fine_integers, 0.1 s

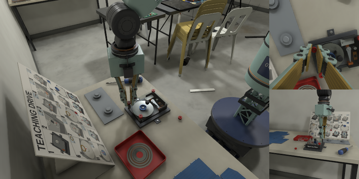R 949 -226 853, 0 0 -100, -92 38 0, 15. Base. Camera 1180 197 1360, -39 -62 -68, -84 55 -3
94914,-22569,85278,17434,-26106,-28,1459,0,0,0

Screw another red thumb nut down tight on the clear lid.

94910,-22568,85379,12512,-28795,-34,779,-10,6,-2
